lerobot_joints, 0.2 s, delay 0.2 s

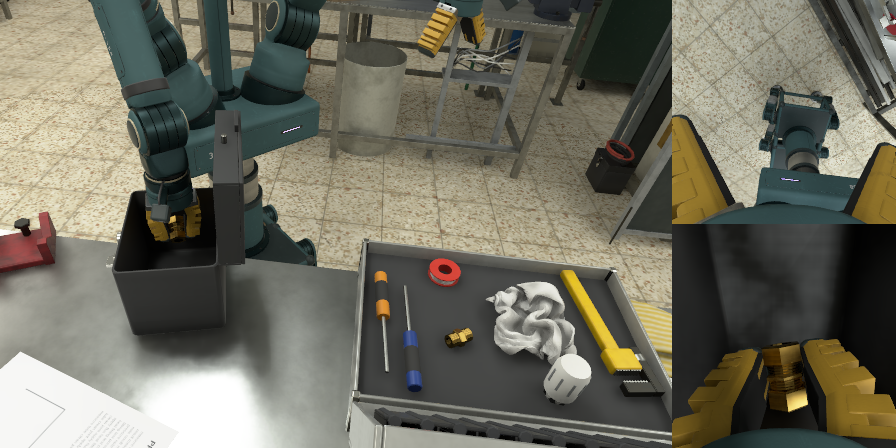R joints -1 22 -23 124 -22 31 21, 428 -326 985, 0 -1 -100, -38 -92 1, 22. L joints -12 21 0 85 -20 79 17, 546 173 1246, 0 0 -100, 0 -100 0, 87. Torso joints 155. Camera 1051 -539 1537, -56 52 -64, 64 77 7
{"right_j1.pos": -0.6, "right_j2.pos": 21.9, "right_j3.pos": -22.7, "right_j4.pos": 123.7, "right_j5.pos": -21.7, "right_j6.pos": 30.6, "right_j7.pos": 20.6, "right_grip.pos": 25, "left_j1.pos": -12.2, "left_j2.pos": 20.8, "left_j3.pos": 0.2, "left_j4.pos": 85.1, "left_j5.pos": -20.0, "left_j6.pos": 79.2, "left_j7.pos": 17.1, "left_grip.pos": 100, "t1.pos": 155.2}

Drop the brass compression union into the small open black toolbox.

{"right_j1.pos": 0.4, "right_j2.pos": 24.7, "right_j3.pos": -22.8, "right_j4.pos": 124.3, "right_j5.pos": -21.8, "right_j6.pos": 26.8, "right_j7.pos": 20.8, "right_grip.pos": 45, "left_j1.pos": -12.2, "left_j2.pos": 20.8, "left_j3.pos": 0.2, "left_j4.pos": 85.1, "left_j5.pos": -20.0, "left_j6.pos": 79.2, "left_j7.pos": 17.1, "left_grip.pos": 100, "t1.pos": 155.2}
